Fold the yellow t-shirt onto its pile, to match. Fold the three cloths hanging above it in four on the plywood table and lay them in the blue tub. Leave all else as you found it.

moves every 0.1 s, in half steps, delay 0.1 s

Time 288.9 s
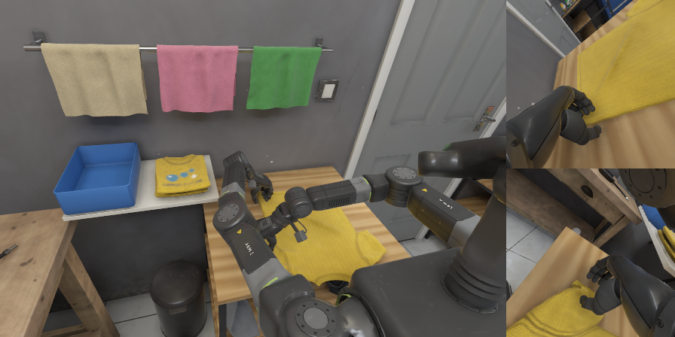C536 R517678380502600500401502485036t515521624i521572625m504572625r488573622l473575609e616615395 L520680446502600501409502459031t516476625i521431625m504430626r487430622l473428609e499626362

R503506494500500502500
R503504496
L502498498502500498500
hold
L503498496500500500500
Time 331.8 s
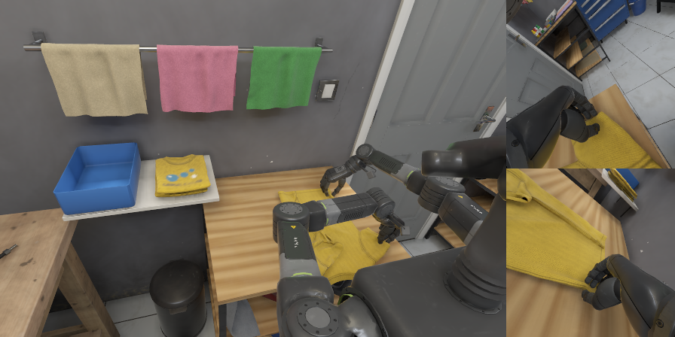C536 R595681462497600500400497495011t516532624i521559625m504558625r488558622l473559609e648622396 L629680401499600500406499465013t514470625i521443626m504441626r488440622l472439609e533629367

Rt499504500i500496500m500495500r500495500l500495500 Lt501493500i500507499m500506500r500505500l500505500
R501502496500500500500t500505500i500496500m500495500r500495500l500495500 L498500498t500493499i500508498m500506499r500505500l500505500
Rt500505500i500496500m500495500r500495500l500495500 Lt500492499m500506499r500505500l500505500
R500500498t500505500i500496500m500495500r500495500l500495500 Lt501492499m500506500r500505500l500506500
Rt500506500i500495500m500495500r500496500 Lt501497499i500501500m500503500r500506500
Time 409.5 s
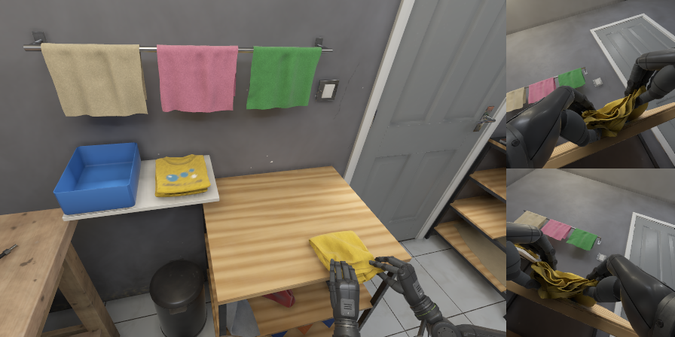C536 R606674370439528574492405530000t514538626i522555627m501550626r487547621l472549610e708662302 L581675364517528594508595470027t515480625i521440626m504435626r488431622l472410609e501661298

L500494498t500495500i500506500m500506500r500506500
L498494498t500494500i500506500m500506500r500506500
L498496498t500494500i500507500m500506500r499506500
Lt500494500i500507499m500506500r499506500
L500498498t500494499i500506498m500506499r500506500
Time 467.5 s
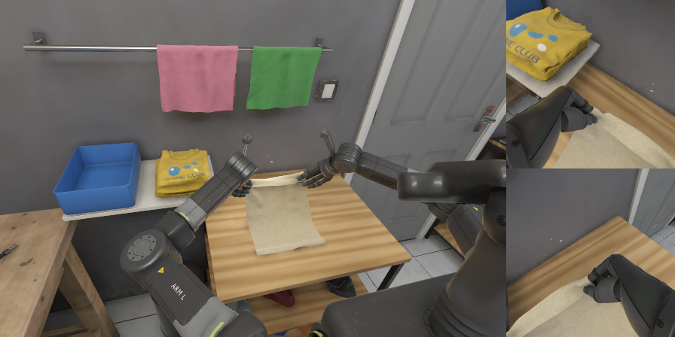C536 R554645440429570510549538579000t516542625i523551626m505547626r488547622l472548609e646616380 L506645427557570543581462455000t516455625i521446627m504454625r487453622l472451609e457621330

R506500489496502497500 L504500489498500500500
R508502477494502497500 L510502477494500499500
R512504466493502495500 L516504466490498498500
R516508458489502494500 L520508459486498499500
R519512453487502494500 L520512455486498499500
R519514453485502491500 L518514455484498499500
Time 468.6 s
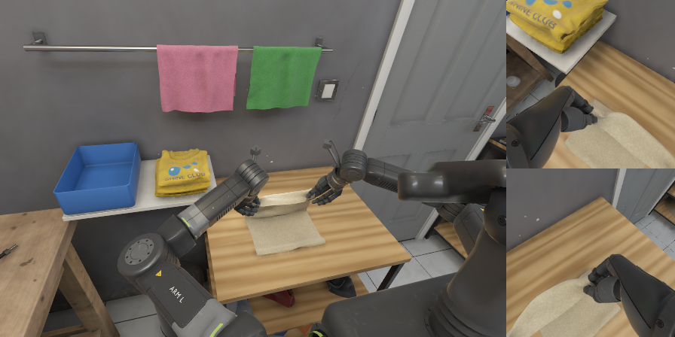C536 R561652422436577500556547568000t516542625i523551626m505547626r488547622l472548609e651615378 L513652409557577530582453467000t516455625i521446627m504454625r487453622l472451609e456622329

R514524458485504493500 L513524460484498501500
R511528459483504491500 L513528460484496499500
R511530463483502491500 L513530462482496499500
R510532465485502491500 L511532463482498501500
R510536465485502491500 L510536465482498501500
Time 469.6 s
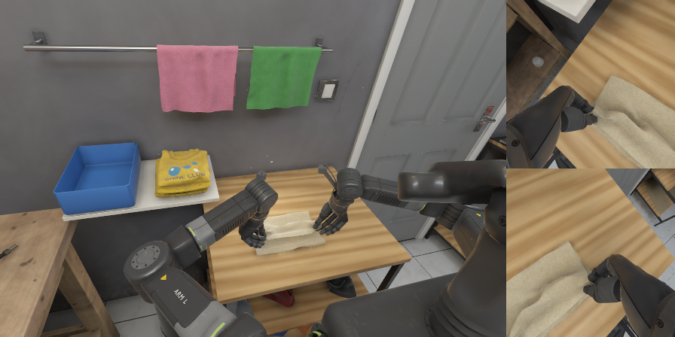C536 R567670403447583481567554551000t516542625i523551626m505547625r488547622l472548609e651621377 L519670390556582508583445487000t516455625i521446627m504454625r487453622l472451609e458628329

R504524489493500495500 L502526488492500501500
R501510494 L501512494
hold
R500498498
hold
R500496498 L498496498
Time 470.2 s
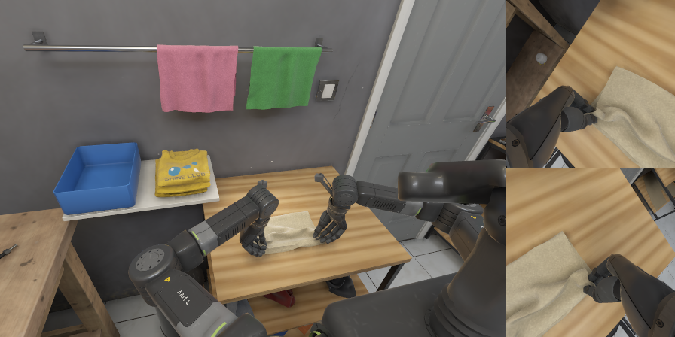C536 R567676400450583477568555548000t516542625i523551626m505547625r488547622l472548609e649624377 L520676388556583503583445490000t516455625i521446627m504454625r487453622l472451609e459631329

R500486502502500502500 L498484502502500500500
R499470506506500503500 L497470506506500499500
R498454512509500504500 L496454511510500500500e493476503
R496442520511500506500 L495442517512500500500e493470505
R495440526513498508500 L491440525516500499500
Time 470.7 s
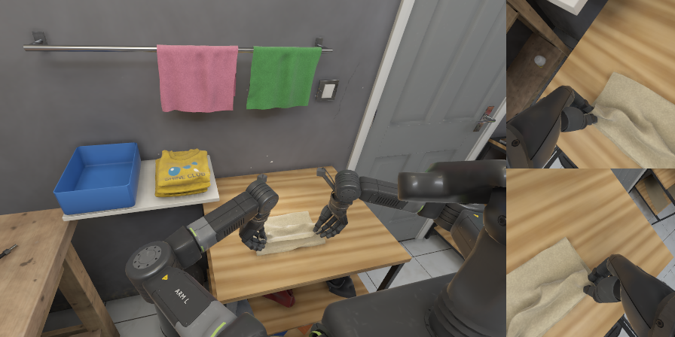C536 R567670402448583480567554551000t516542625i523551626m505547625r488547622l472548609e650622378 L519669390556583507583445487000t516455625i521446627m504455624r487453622l472451609e458628329

R494442531515498509500 L490444531518502499500
R491448537517498509500 L489448537518502499500
R490452543521498510500e504478503 L488450543520502500500
R489458547520496512500 L488458547522504500500
R489464551520496512500 L487464550524504500500
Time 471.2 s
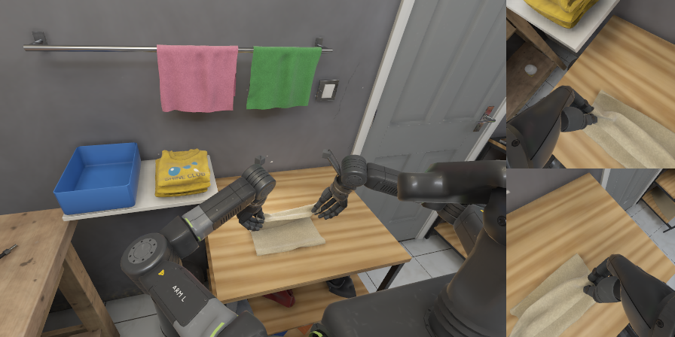C536 R564655414441580492560551561000t516542625i523551626m505547625r488547622l472548609e651616378 L516655401557580521582448475000t516454625i521446627m504454625r487453622l472451609e457622330

R486472556521496510500 L484472554524504500500
R485480558521496510500 L483482558522504500500e502494502
R485488558519496509500 L483488560520504502500
R485492558519496509500 L485492560520504502500
R485496560517496509500 L485494560518504501500
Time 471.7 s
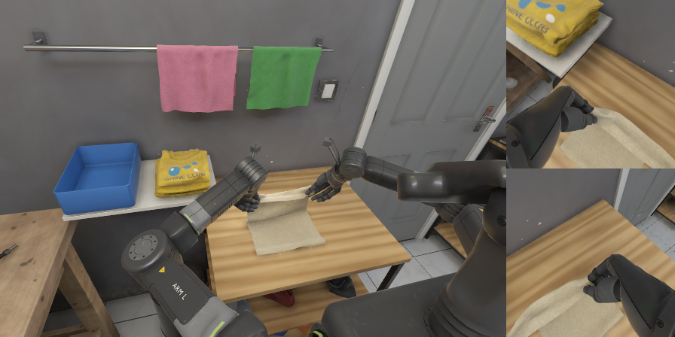C536 R560651428434575502554545571000t516542625i523551626m505547625r488547622l472548609e650616379 L512651416557575533581454464000t516454625i521446627m504454625r487453622l472451609e457621331

R485498560515496507500 L483498560516504501500
R485508558511496506500e479504506 L483508558514502501500
R486518554507498505500 L486520552511502498500
R490520543 L489524541
R493520527504500503500 L493520527
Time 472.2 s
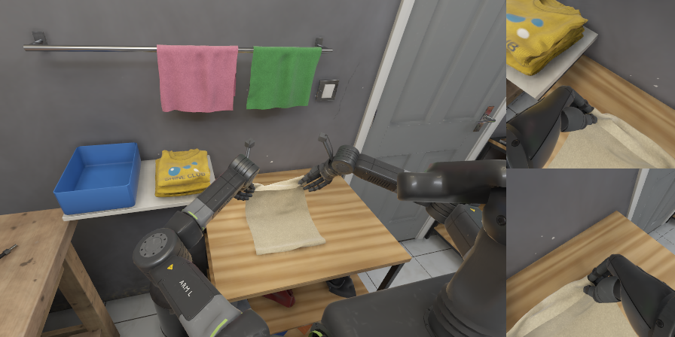C536 R556653444430571507549541577000t516542625i523551626m505547626r488547622l472548609e645618380 L508653432559571539580458456000t515454625i521446627m504454625r487453622l472451609e461623334

R498510512 L498510512502500500500
R500504500
hold
L498498498
hold
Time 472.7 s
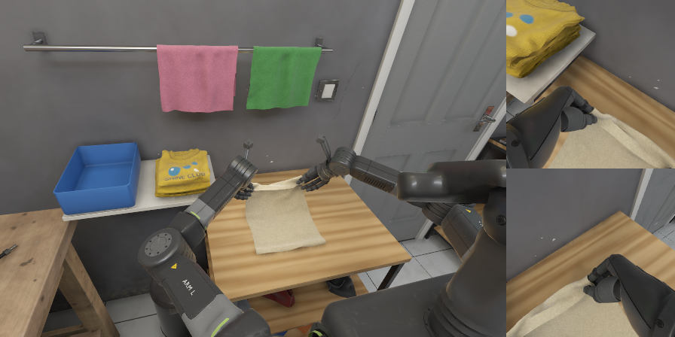C536 R556655447430571508549541577000t516542625i523551626m505547626r488547622l472548609e643619380 L508655434559571540580459456000t515454625i521446627m504454625r487453622l472451609e463625335

hold
hold
hold
R502494488498500498500 L504494487
R506490477 L506490477498498502500
R510486465496502497500 L508488465496498501500e487488492
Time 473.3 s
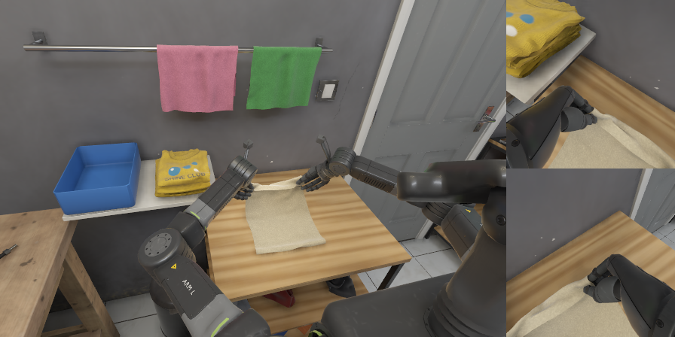C536 R556655446430571507549541577000t516542625i523551626m505547626r488547622l472548609e643619380 L508655434559571540580459456000t515454625i521446627m504454625r487453622l472451609e463625335

R512486455493502495500 L512486455492498501500
R513488450491502494500 L513488450490498500500
R513492450491502494500 L515492450490498500500
R513496450489502494500 L513496450488498500500
R515498452489504494500 L515498450486498499500
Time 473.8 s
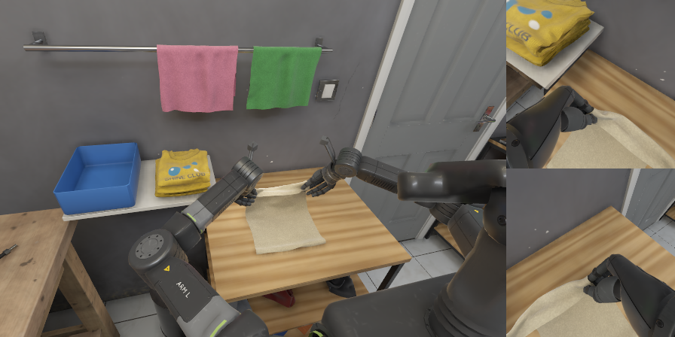C536 R559653434433574504553544573000t516542625i523551626m505547626r488547622l472548609e649617379 L511653421557574535581456461000t515454625i521446627m504454625r487453622l472451609e459623332

R513500452487504494500e511490498 L515500450486498499500
R513502450487502494500e511490498 L515502450486496499500
R513504450485502491500e509494497 L513504452484496501500
R515508450485504491500e504498499 L513506452484498501500
R513512452485504493500 L514512456482498499500
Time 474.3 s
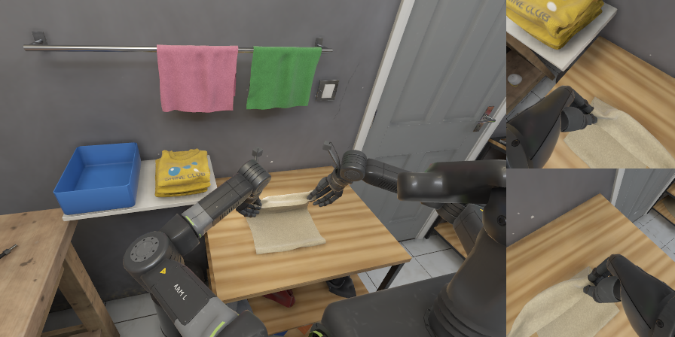C536 R562654422437578498557548567000t516542625i523551626m505547625r488547622l472548609e651616378 L515654410557578528582452469000t516454625i521446627m504454625r487453622l472451609e458622331

R512518455485504493500 L512518457482496499500
R510522457483502491500 L511522463484496499500
R511526459485502491500 L510526465484498501500
R509530461485502491500 L510532467482498501500
R511534463485502493500 L510534467484498499500e502508500
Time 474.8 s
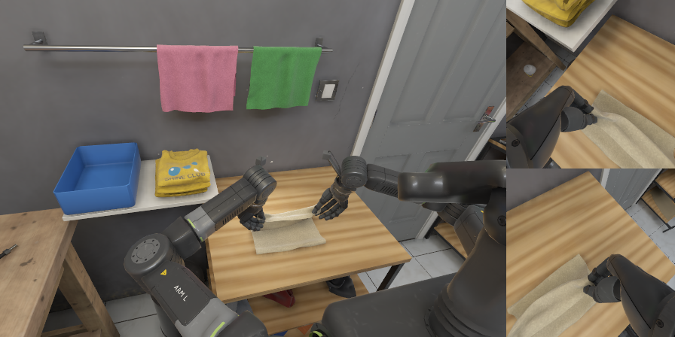C536 R566660410443581488563552557000t516542625i523551626m505547625r488547622l472548609e652618378 L518660398556581516582447480000t516454625i521446627m504454625r487453622l472451609e458625331

R508538467487502494500 L508538469486498499500
R507540471487500494500 L507540471486500501500
R505542474489500492500 L506542477486500501500
R506544479491500492500e494512499 L506542479488500500500
R505536485493500495500 L503536484492500501500
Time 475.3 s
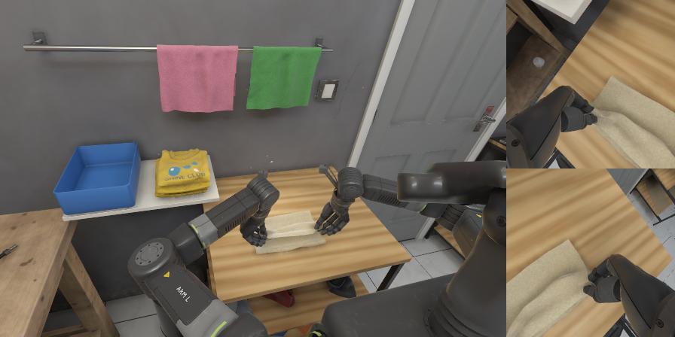C536 R568670402448583480567554551000t516542625i523551626m505547625r488547622l472548609e651622377 L520670392556583507583445487000t516454625i521446627m504454625r487453622l472451609e459628330

R504526491494500497500 L502526488494500501500
R501512494
R500502498 L501502496
hold
hold
R500484502502500500500 L498484502502500500500
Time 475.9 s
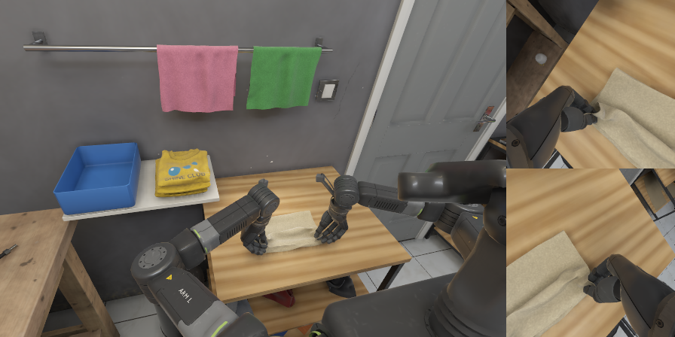C536 R568676400450583477568555549000t516542625i523551626m505547625r488547622l472548609e651624377 L520676389556583503583445490000t516454625i521446627m504454625r487453622l472451609e460631330

R499470508504500503500 L497470506506500499500
R497454516507500505500 L496454511510500500500
R496446522511500506500 L495446517512500500500
R493444529513500506500 L492444523514500499500
R492446535515498509500 L491446529516502499500
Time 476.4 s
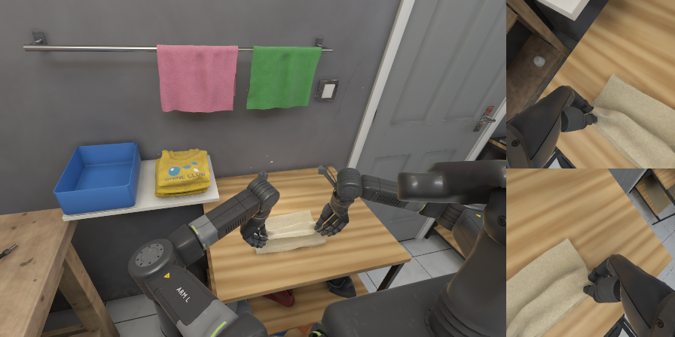C536 R567667404447583482566554552000t516542625i523551626m505547625r488547622l472548609e651620378 L520667392556582509583446486000t516454625i521446627m504454625r487453622l472451609e458626330

R491452541517498509500 L490452535518502499500
R490454545519498509500 L489456541520502500500e497478504
R488460547519496509500 L488460547520502500500
R487466548519496509500e500486502 L485466550522504502500
R486476552518496511500 L484476554522504500500
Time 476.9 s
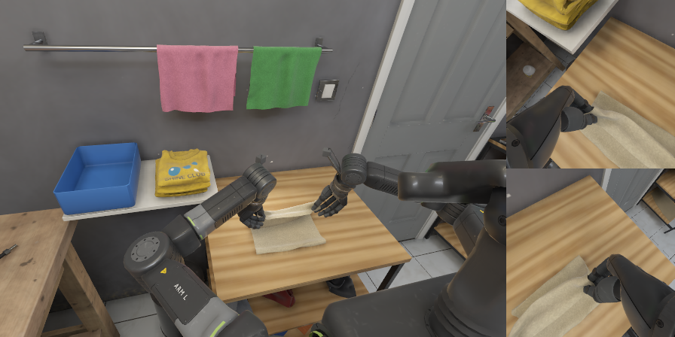C536 R564656417441580493560551562000t516542625i523551626m505547625r488547622l472548609e651616378 L517655404557580522582449475000t516454625i521446627m504454625r487453622l472451609e458622331

R488484557518496511500 L484484556520504500500
R487492559519496509500 L485492558520504500500
R487496559517496509500 L485496560520506500500
R485498558515496509500 L483500560516504499500
R485500560513496506500 L483500560514504501500e514500513
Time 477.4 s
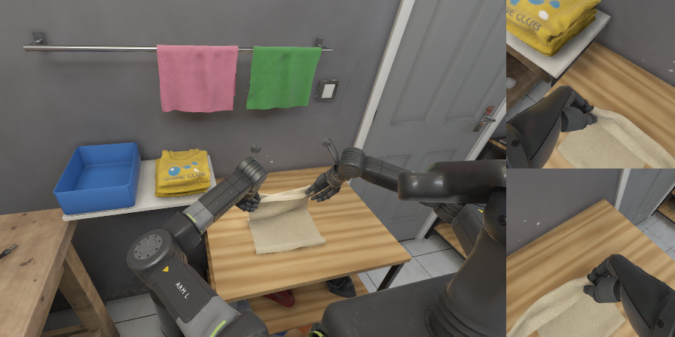C536 R560653432434575501553546571000t516542625i523551626m505547626r488547622l472548609e648617379 L512653420558575533580454462000t515454625i521446627m504454625r487453622l472451609e460623333

R485508558 L486508556e519498518
R486518554504500503500 L486516552e525502521
R489522541 L491522541e523506518
R493520527 L493520527
R498512510 L496510509
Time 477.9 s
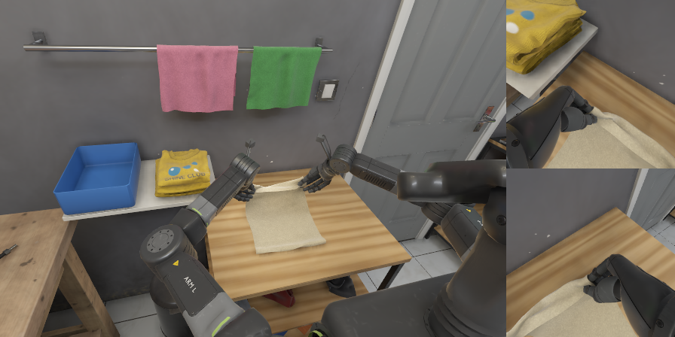C536 R557657446432573504551544574000t516542624i523551626m505547626r488547622l472548609e641620381 L509657434558573535580456459000t515454625i521446627m504454625r487453622l472451609e465623337

L500502500
hold
R500496498
R500498498
R501502492498500500500 L501502492
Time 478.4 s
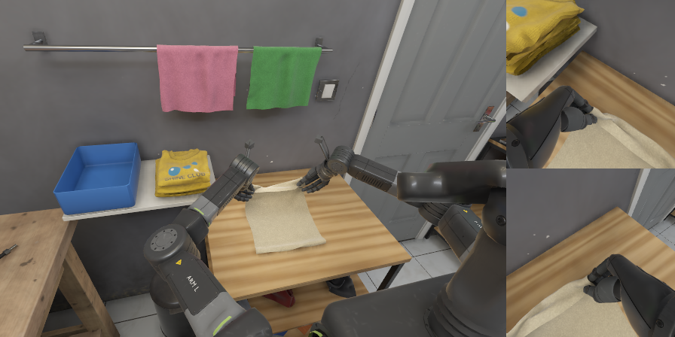C536 R557658447432573504551544574000t516542624i523551626m505547626r488547622l472548609e641620381 L509658435558573536580456459000t515454625i521446627m504454625r487453622l472451609e465624337

R503506482496500497500e504496499 L503506482498500500500
R508510469494500497500e511498498 L508512469494498499500
R511512459492500497500e517502495 L511514459492498499500
R512516453491502494500e517506495 L512514453490498500500
R511512451491502494500e513502496 L511510451488498500500
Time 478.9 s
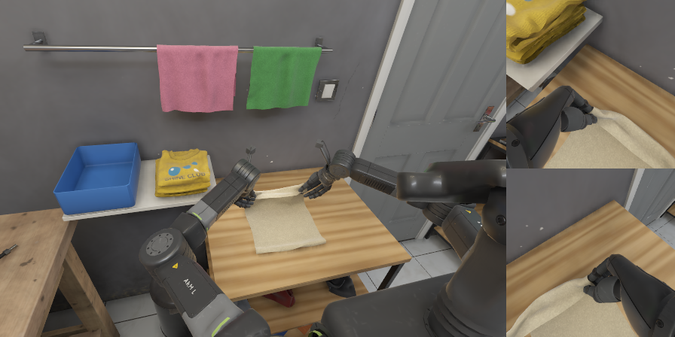C536 R559661439434575500553546571000t516542624i523551626m505547626r488547622l472548609e645620380 L511661427558575533580454463000t515454625i521446627m504454625r487453622l472451609e463625334

R511510451489504494500 L513510452488498500500
R513506452489504494500 L513508452487498502500
R513508452489504492500 L513508450486496501500
R511508451487504492500 L513508452486496499500
R511512451485504491500 L512510453484496499500
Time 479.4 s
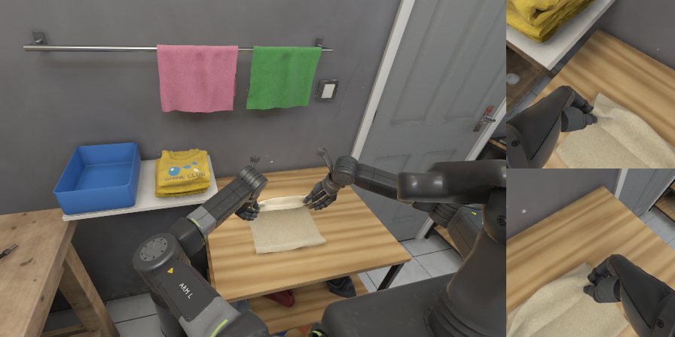C536 R562664428438578496558549565000t516543624i523551626m505547625r488547622l472548609e647620379 L514664415557578526582450470000t516454625i521446627m504454625r487453622l472451609e461626333

R511514453485502491500 L511514453482496501500
R512518455485502491500 L512516455482498501500
R512518457483504491500 L512518455482498501500
R510520457483504491500e498500500 L512520457482498501500e502500502
R510520455483502491500 L511522461482498501500
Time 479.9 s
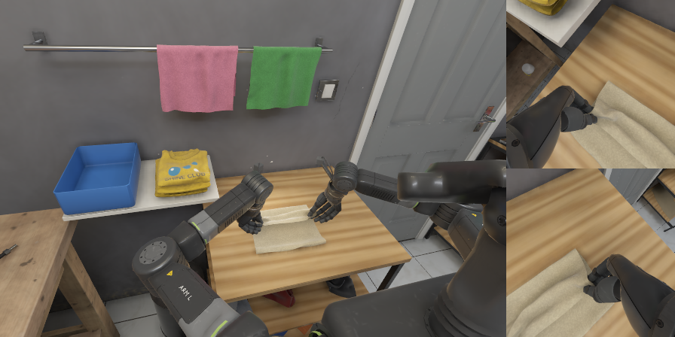C536 R564669416444582487564553556000t516543624i523551626m505547625r488547622l472548609e648622378 L517669403556581515582447481000t516454625i521446627m504454625r487453622l472451609e460628332

R510522457485500491500 L508520465484498501500
R510522457485500491500 L510522465484500501500
R510520455489500492500 L509520461487500502500
R512516453493500495500 L510516457492500501500
R511510459 L509510461494500499500
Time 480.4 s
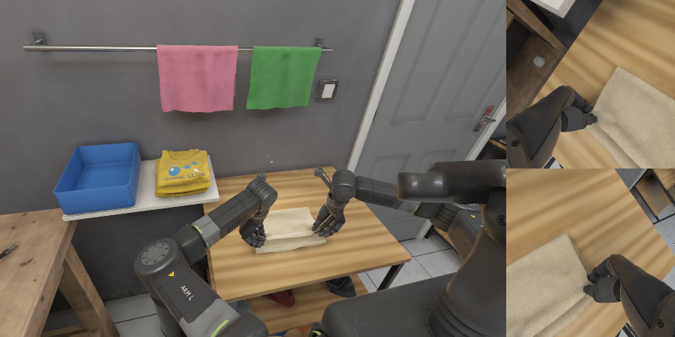C536 R567675404450584478568554549000t516543624i523551626m505547625r488547622l472548609e648623378 L519675393555583505583445489000t516454625i521446627m504454625r487453622l472451609e461629331

R508504469498500500500 L508504469
R505502483 L503502482
L501500492
hold
hold
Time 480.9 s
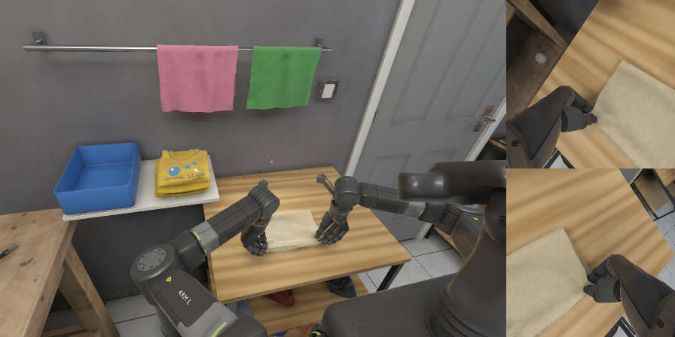C536 R569676399450583477568555548000t516543624i523551626m505547625r488547622l472548609e651625377 L521676388556583503583445490000t516454625i521446627m504454625r487453622l472451609e459631329

hold
R500496498t502527487i497485493m499494496r499502500l499502500 Lt502472487i498520492m500505497r500499500l500499500
Rt501510494i498498498m499506499r499510501l498508501 L498496498t501491495i499507496m500494499r499490501l498492501
R500496498t499489499i499515501m499518500r499520501l498518501 Lt499514500i500490499m500482501r499480500l499482501
Rt498480500i497518500m500521502r500521500l500520500 Lt499522500i500484499m500478502r499479500l500480500
Rt499477501i498516500m500516500l501514500 Lt499525500i499484499m500483500r501486500l501487499
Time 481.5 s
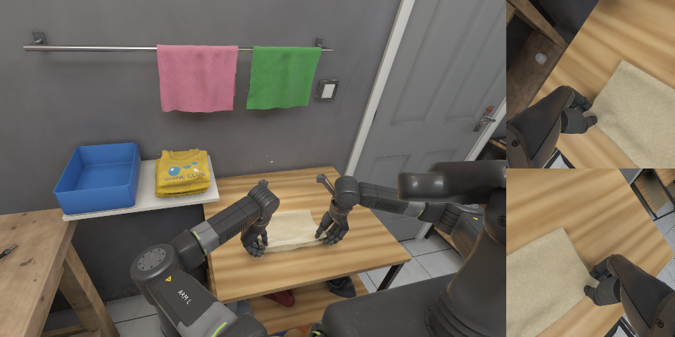C536 R569676399450583477568555548003t515540623i523558626m504558625r487561623l470561610e651625377 L520676388556583503583445490002t516459624i521441626m504443625r486439622l470439610e459631329

Rt500486501i498510499m500510500r501508499l501508499 Lt500515499i500490499m500489499r501493499l501493499
Rt500496500i499504499l501505499 Lt500506500i500497500m500495500l501495500
Lt500501500m500498500
Rl501502500 Li500501500
Lt500499500
hold
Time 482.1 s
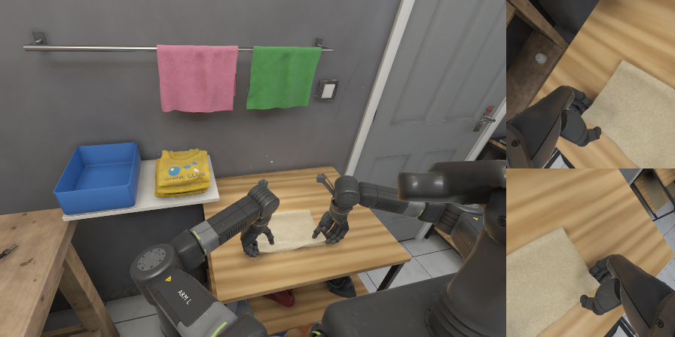C536 R569676399450583477568555548034t515522624i521571625m504572625r488572622l473574609e651625377 L520676388556583503583445490034t515478624i521429625m504429625r487428621l472426610e459631329

R502496498 L500496498
L498496498
R504494499 L494494497
R508494501 L491496496
R514494502 L487496496
R520496504 L481496492
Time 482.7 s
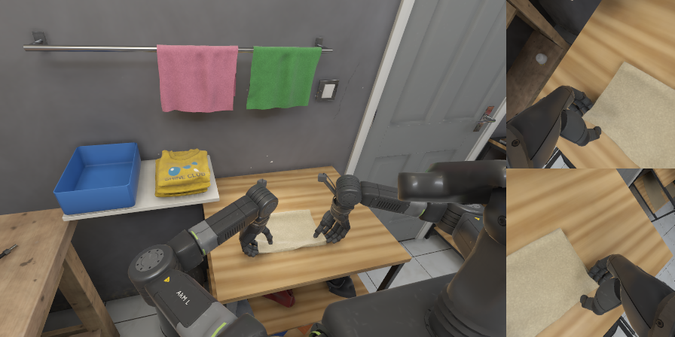C536 R570675400450583477568555548034t515522624i521571625m504572625r488572622l473574609e652624376 L519675388556583503583445490034t515478624i521429625m504429625r487428621l472426610e459631329

R526496503 L477494492
R528492505 L473490491
R530484505e524484492 L469484490
R526482505 L473484491
R514488502
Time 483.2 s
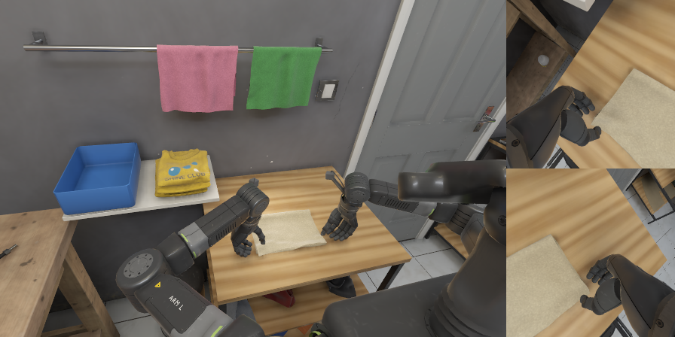C536 R577673401450583477568555548034t515522624i521571625m504572625r488572622l473574609e657623374 L512673386556583503583445490034t515478624i521429625m504429625r487428621l472426610e455630325

hold
R500498500
hold
R500496498500496498500 L498494498500504502500
R502490500501490496500 L496490497499510504500
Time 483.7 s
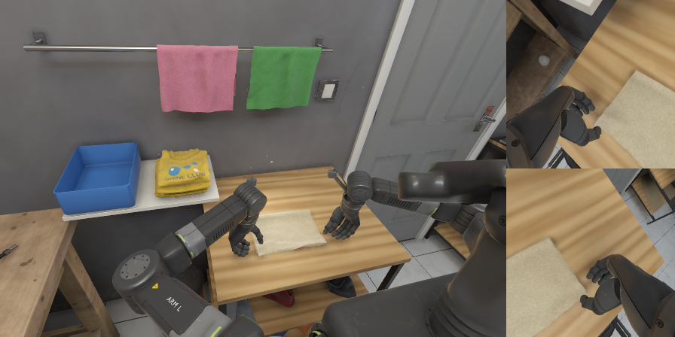C536 R578673402450583477568555549034t515522624i521571625m504572625r488572622l473574609e659622374 L511673386556583503583445490034t515478624i521429625m504429625r487428621l472426610e454629324

R503484505503480492500 L492484499499520508500
R504480509504470489500 L490478498498530514500
R504476511507464485500 L490474498499536516500
R504474513507464485500 L491476496499536516500e500472512
R502476511508464487500 L492476497501536516500e498472510
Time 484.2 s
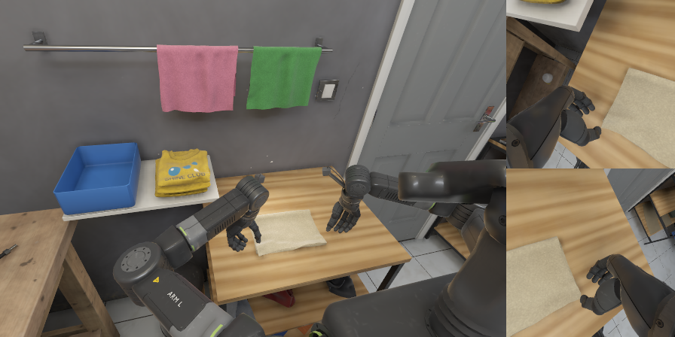C536 R579669404465588469560546566034t515522624i521571625m504572625r488572622l473574609e656618376 L509668385546588490583453471034t515478624i521429625m504429625r487428621l472426610e454625326

R502478511508464487500 L494478497501536514500
R502478511510462490500 L496478497502538513500
R502482511510464490500 L499482496504538513500
R502484513510464492500e500480502 L500484498506536513500
R500486512509462494500 L500488498506536511500
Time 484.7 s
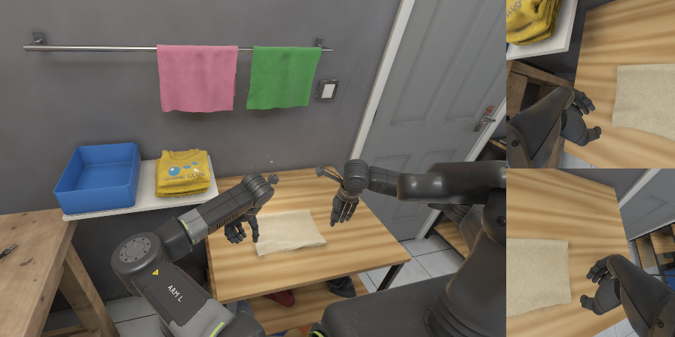C536 R581664407485594468539535585034t515522624i521571625m504572625r488572622l473574609e654614377 L507664384529593479574464443034t515478624i521429625m504429625r487428621l472426610e454620327

R502488513511464494500 L503488496506536509500
R500490510511464496500 L505490497509536508500
R500492510511464496500 L507492497509536506500
R500492512511462498500 L507494497509536506500
R498492512511462498500 L511492498509536504500
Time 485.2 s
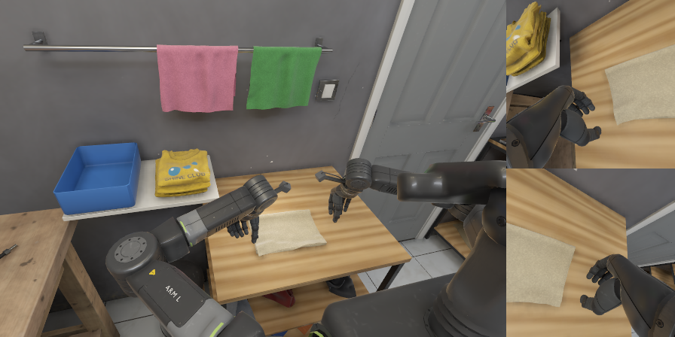C536 R581662411500597475506525597034t515522624i521571625m504572625r488572622l473574609e656611377 L507662384513597479551475418034t515478624i521429625m504429625r487428621l472426610e452618325

R499492514510464500500 L513492498509536504500e492492490
R499494514510464500500 L514494499509538504500e492492490
R499494514510464502500 L514494499509538504500
R498496512508462501500 L516494499508536501500
R499494514508464501500 L518494499508536499500
